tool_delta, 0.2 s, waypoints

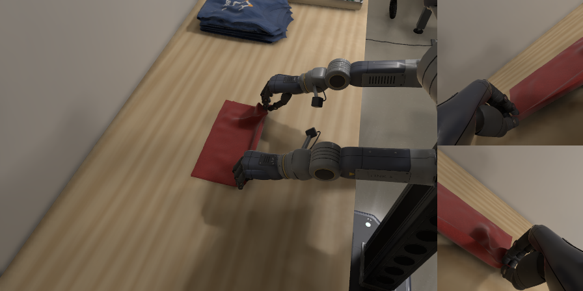R 134 744 797, -35 93 11, -89 -37 28, 0, tips 15 35 124, 20 49 125, 4 48 125, -13 47 122, -28 49 109. L 48 744 528, -35 93 12, 88 37 -28, 0, tips 15 -40 125, 22 -53 126, 4 -51 125, -13 -47 122, -28 -49 109. Base. Camera 778, -2 76 65, 100 3 0

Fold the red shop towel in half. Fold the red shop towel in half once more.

R500489503500499500500t501509497i500495498m500497498r500500500l500500500 L500511504500500500501t501486496i498510496m500503499r500499500l500500500 B500500500
